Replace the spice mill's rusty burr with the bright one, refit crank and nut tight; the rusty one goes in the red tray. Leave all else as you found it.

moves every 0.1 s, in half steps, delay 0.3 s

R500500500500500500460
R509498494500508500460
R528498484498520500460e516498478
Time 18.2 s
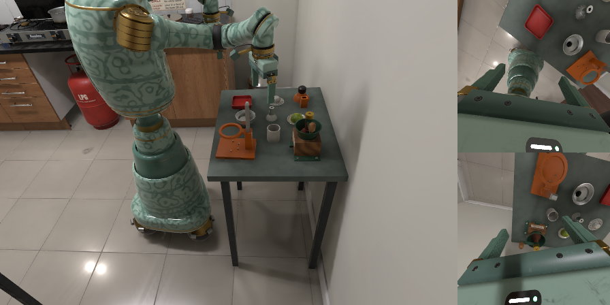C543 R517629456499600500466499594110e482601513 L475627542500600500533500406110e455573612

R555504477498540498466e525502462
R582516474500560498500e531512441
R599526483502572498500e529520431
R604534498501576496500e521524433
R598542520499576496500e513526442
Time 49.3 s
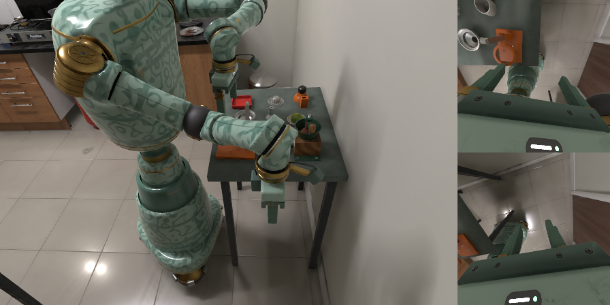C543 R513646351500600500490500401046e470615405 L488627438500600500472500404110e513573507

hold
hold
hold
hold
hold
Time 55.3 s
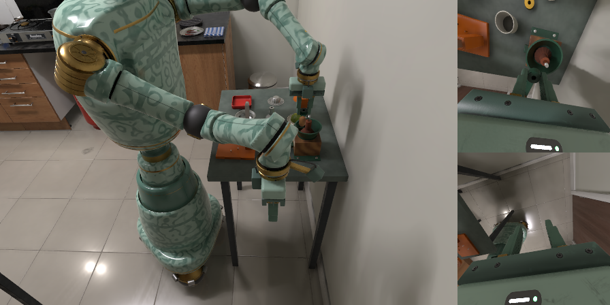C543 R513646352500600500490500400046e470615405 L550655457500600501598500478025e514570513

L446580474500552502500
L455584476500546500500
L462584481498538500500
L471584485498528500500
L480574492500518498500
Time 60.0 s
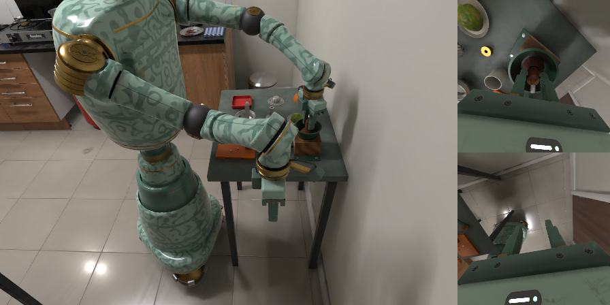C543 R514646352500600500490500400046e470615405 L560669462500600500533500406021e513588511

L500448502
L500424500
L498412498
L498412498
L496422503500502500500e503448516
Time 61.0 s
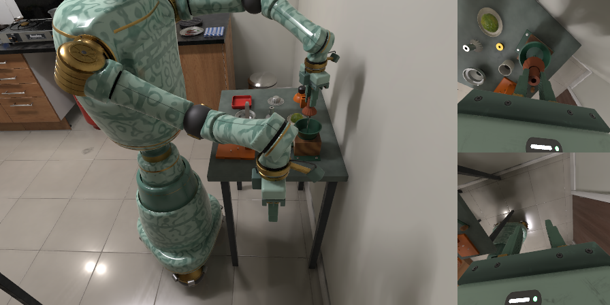C543 R514646352500600500490500400046e470615405 L558644465501600500526500403021e515570524

L436522588500576502500
L436526588500576502500
L436528588500578502500
L436530588500578502500
L436534588500576502500
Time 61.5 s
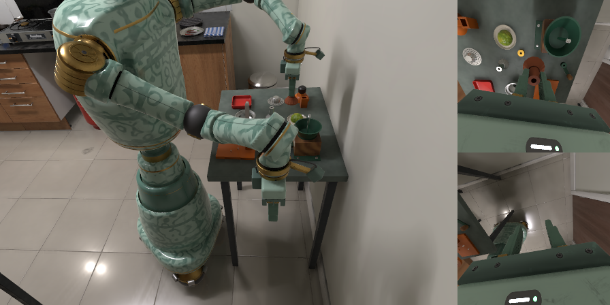C543 R514646352500600500490500400046e470615405 L543647487501600500462500407021e510572552

L437534586500576502500
L439534585500574502500
L439534585502574500500
L439536585502574500500
L439540583500574502500
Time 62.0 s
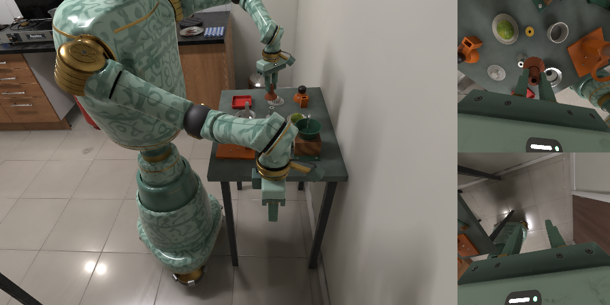C543 R514646352500600500490500400046e470615405 L527656511500600500410500456021e496578576

L439540583500572502500
L440542581500572500500
L442544579500570500500
L449544571500562500500
L459542559500552500500
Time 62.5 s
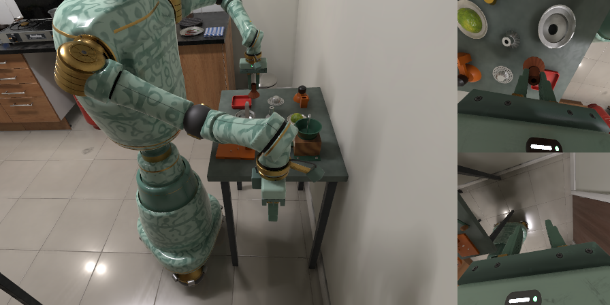C543 R514645352500600500490500400046e470615405 L511667534500600500402500522021e476581593

L473534538502534502500
L486524521502518502500
L494512509500508500500
hold
hold
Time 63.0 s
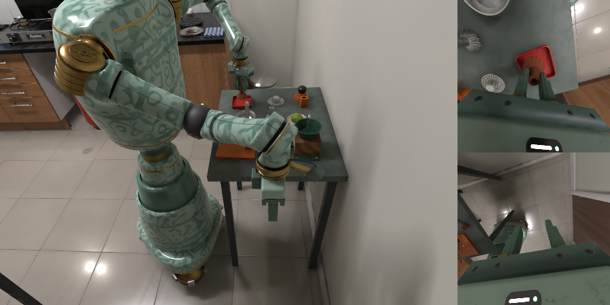C543 R513645352500600500490500400046e470615405 L500678549500600500423500563021e467581598

L500498498
hold
hold
hold
L501510506
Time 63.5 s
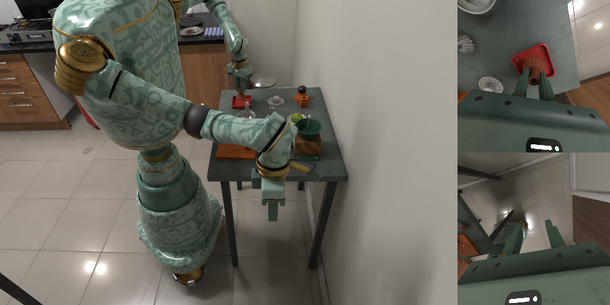C543 R514646352500600500490500400046e470615405 L500680550500600500424500565021e467581598

L504524511
L502532510
L498532502
L498524500
L500516500
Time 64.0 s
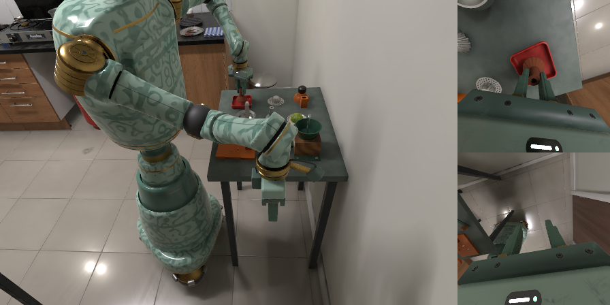C543 R514645352500600500490500400046e470615405 L500684551500600500424500565021e468582597

L500508500
hold
hold
hold
L500496500500502500525
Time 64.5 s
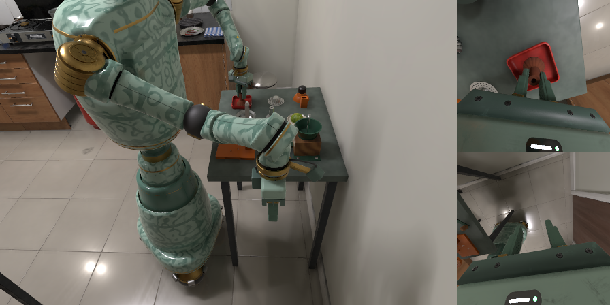C543 R514645352500600500490500400046e470615405 L500689551500600500424500565021e471584596

L500492500
L500468498500500500500
L500446498500498500500
L510442488500488500500
L525452473500476500500
L546468452500458500500
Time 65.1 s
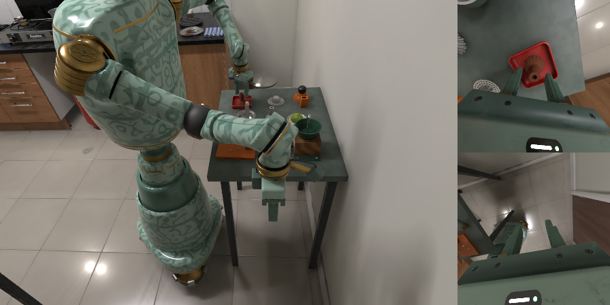C543 R514645352500600500490500400046e470615405 L500682551500600500424500565046e467582597

L561482437500444500500e570508464
L566494432500438500500
L570502431502436500500
L568508430500436500500
L566510432500438500500
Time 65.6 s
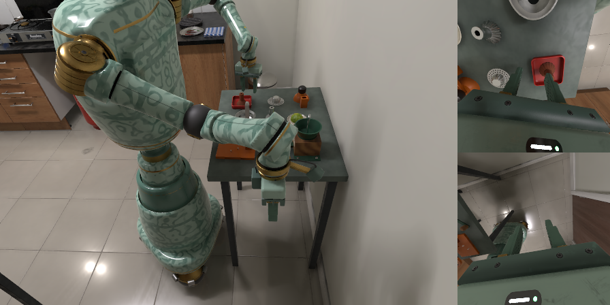C543 R514645352500600500490500400046e470615405 L513675538500600500404500529046e479582591

L558512440500444498500
L547510450500454498500
L534506465500468498500
L520504478500480498500
L508502490500490500500
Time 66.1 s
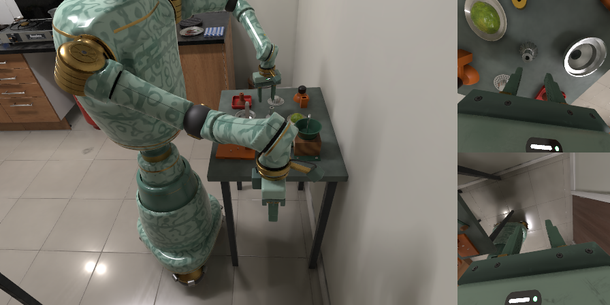C543 R514646352500600500490500400046e470615405 L529678520500600500403500476046e496587575

L502500498e505494495
hold
hold
hold
L501516506
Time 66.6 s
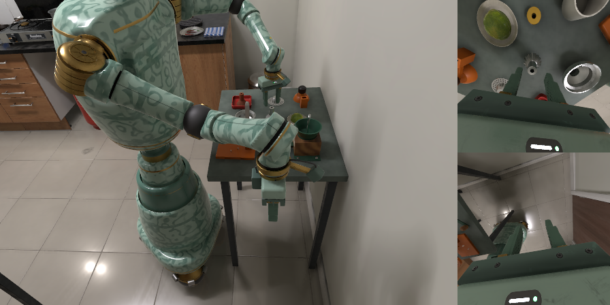C543 R514645352500600500490500400046e470615405 L532678517500600500406500467046e499587571

L502534510
L502542508
L500540502
L500532500
L498522500
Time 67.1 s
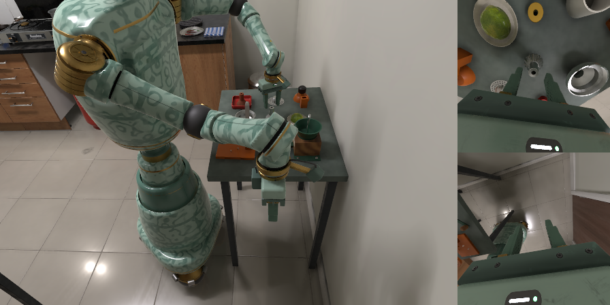C543 R514645352500600500490500400046e470615405 L533684519500600500406500467046e499590570

L500512500
hold
hold
hold
L498498500500500500460
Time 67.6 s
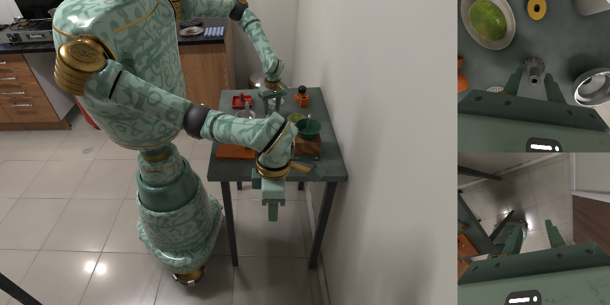C543 R514645352500600500490500400046e470615405 L533690519500600500406500467046e500593568

L498498500500500500460
L500498500500500500460
L500498500500500500480
hold
hold
L498492500
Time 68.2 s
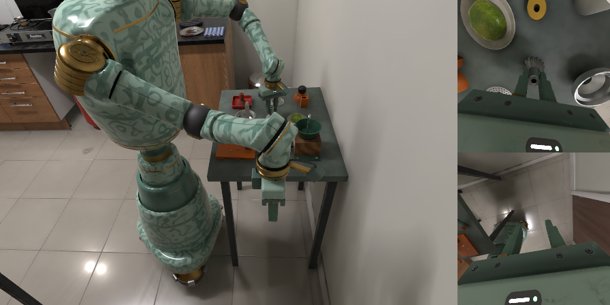C543 R514646352500600500490500400046e470615405 L533690519500600500406500467021e500593568

L498482500
L503458493500496498500
L507432484500488498500
L514412469500476500500
L523410453500462500500
L530416437500450500500e533460459
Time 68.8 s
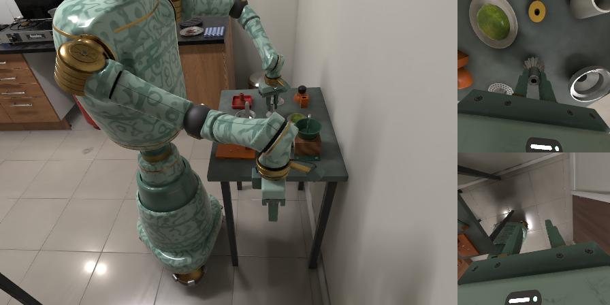C543 R514645352500600500490500400046e470615405 L533681517501600500407501463021e500589570

L535424428500442500500e537458448
L536430424500438500500e537462438
L539434419500436500500e534464432
L540440415500434498500e533466420
L542446412500430498500e528468415
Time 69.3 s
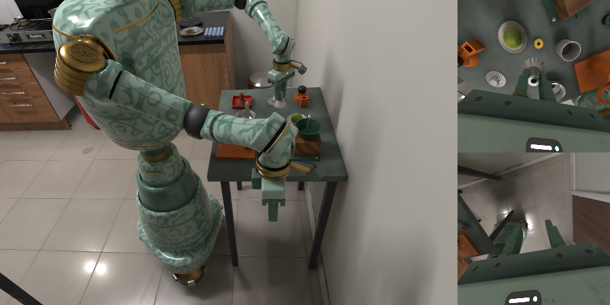C543 R514646352500600500490500401046e470615405 L541660501500600500434500425021e507578559

L544450412500428498500e523472410
L544456410498426498500e518478405
L540468415500430498500e511486402
L540478421500436498500e505492401
L529492439500450498500
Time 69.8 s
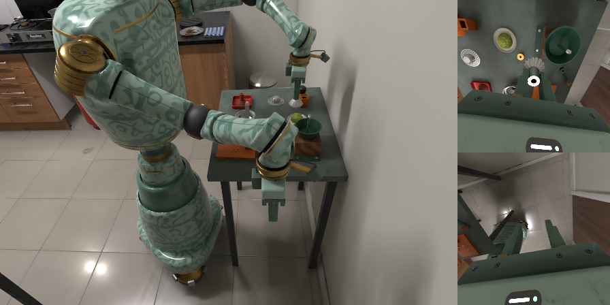C543 R514646352500600500490500400046e470615405 L553646477500600500494500400021e515571535

L517506464500468498500
L507512484500484498500
L503506495
hold
hold
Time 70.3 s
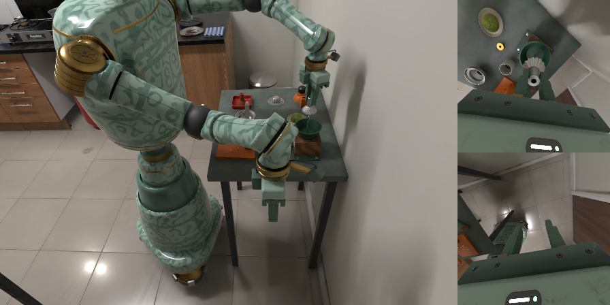C543 R514646352500600500490500400046e470615405 L559645462500600500533500406021e515571517

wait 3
L498504502
L498512502
L498512500
L500510500
L500508500
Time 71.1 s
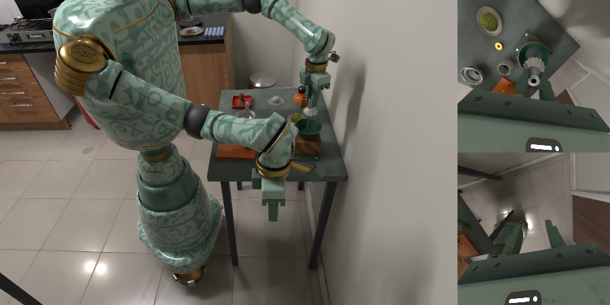C543 R514646352500600500490500400046e470615405 L559646463501600500533500406021e515572517

L498506500
L498502500
hold
hold
L498504500
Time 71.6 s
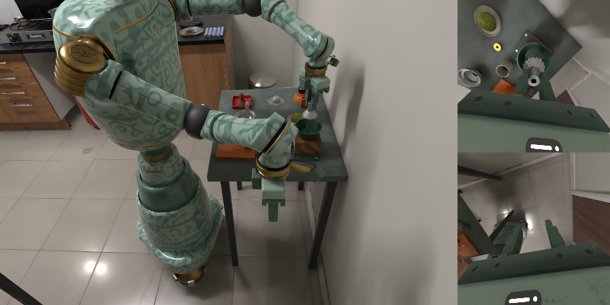C543 R514646352500600500490500400046e470615405 L560649463501600500533500406021e515574517

L498508500
L498510500
L500508500
L500504500
hold
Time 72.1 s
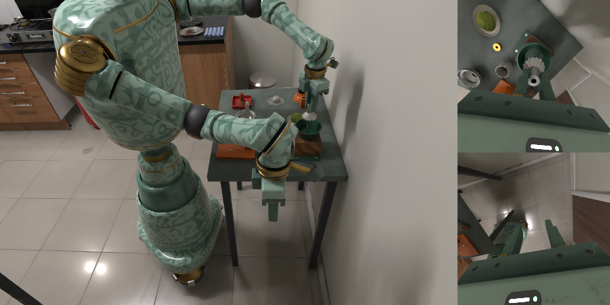C543 R514646352500600500490500400046e470615405 L559651463500600500533500406021e515575516

hold
L498516500
L498534500
L498548500
L498550500
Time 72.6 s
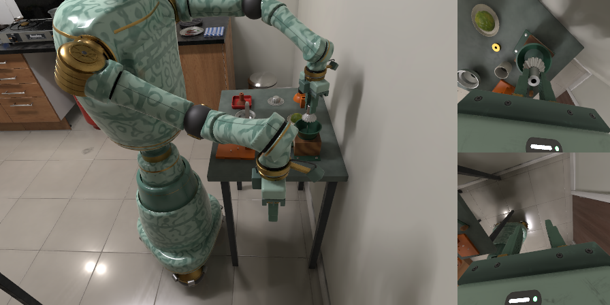C543 R514645352500600500490500400046e470615405 L560653463501600500533500406021e515577516

L498548500
L498542500
L498532500
L498520500
L498510500
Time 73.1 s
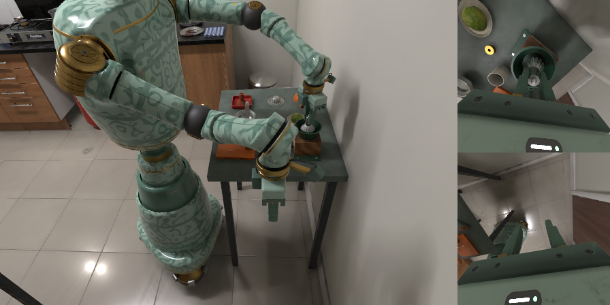C543 R514646352500600500490500400046e470615405 L560667463500600500533500406021e513586513

hold
hold
L498502500500500502500
hold
hold
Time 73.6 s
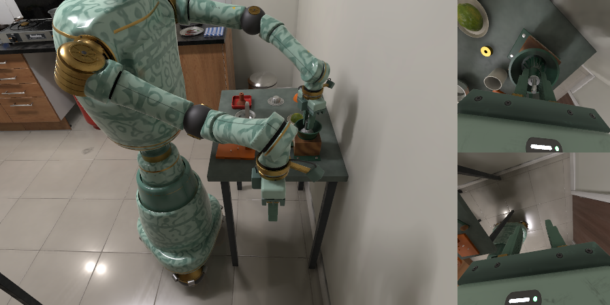C543 R514645352500600500490500400046e470615405 L560669463500600500533500406021e513588512

L498502500500500500525
L498496500
L498476500
L500452500e506462509
L498432500
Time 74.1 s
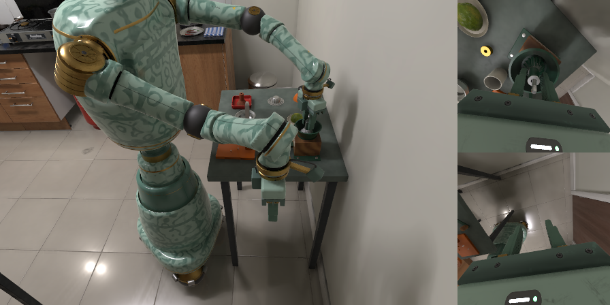C543 R514646352500600500490500400046e470615405 L559670463500600500533500406046e513588512

L498424500
L487442494500496500500
L473470487500492500500
L453506477500486500500
L436536466500482502500
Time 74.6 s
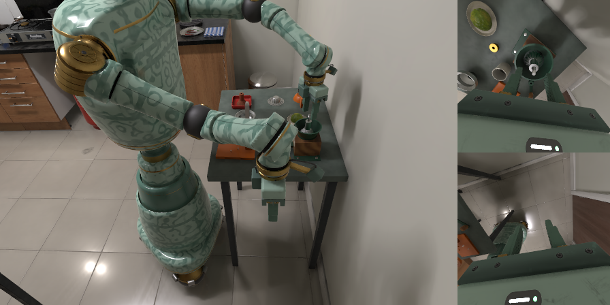C543 R514646352500600500490500400046e470615405 L558654462500600500534499406046e515576516

L428560463500480502500
L430570465500478500500
L434576466500480500500
L439578469500482500500e491534463
L448574473500484500500e489534465
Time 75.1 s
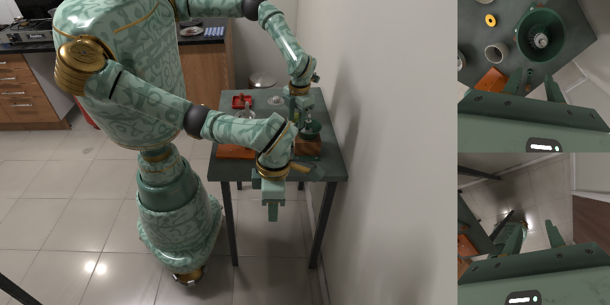C543 R514646352500600500490500400046e470615405 L543664454500600500550500413046e514578513

L459566479500488500500e488538470
L475550489500494500500e489532484
L489534494e492522489
L496516499498498498500
hold
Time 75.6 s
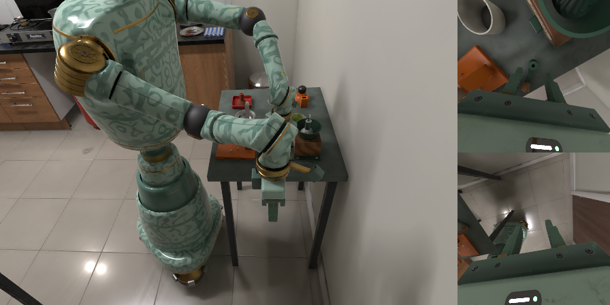C543 R514645352500600500490500400046e470615405 L530683447500600501560501420046e511588505

L500498500500500500500
hold
hold
hold
L502516502
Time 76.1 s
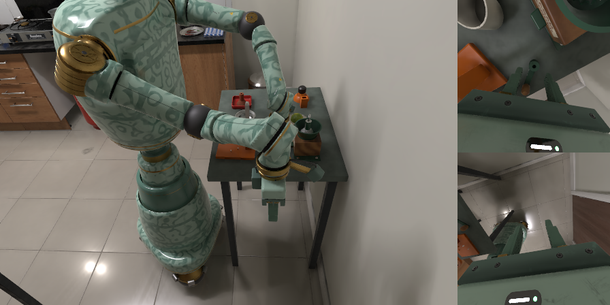C543 R514645352500600500490500400046e470615405 L530685447500600500561500421046e511589504

L503534504
L500544502
L500544500
L500536500
L500522502
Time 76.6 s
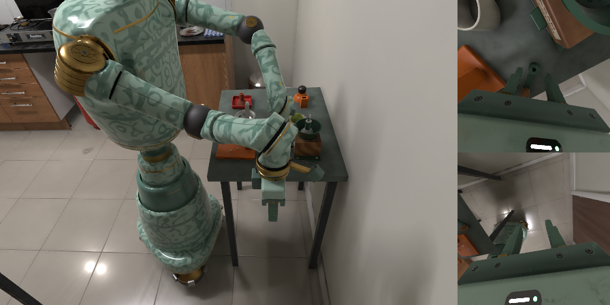C543 R514646352500600500490500400046e470615405 L530692447500600500561500421046e509595503

L498510500
hold
hold
hold
L500500500500500500460
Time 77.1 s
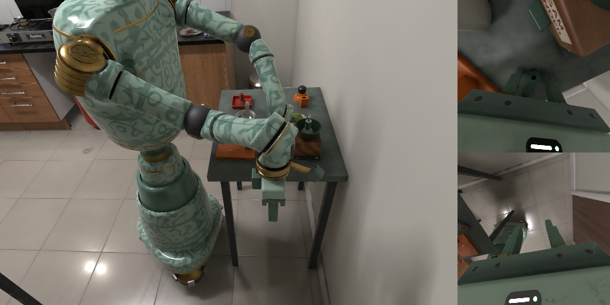C543 R514645352500600500490500400046e470615405 L530697447500600500561500421046e507599502

L500500500500500500460
L498498500500500500460
hold
L500492502
L500482500
L502460502500498500500
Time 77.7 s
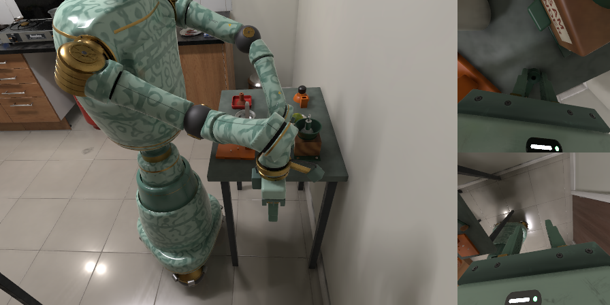C543 R514646352500600500490500400046e470615405 L530697447500600500561500421025e507599502

L507436503500494500500
L514418509500484500500
L523410514500474500500e519428523
L534410518500464502500
L543412522500456502500
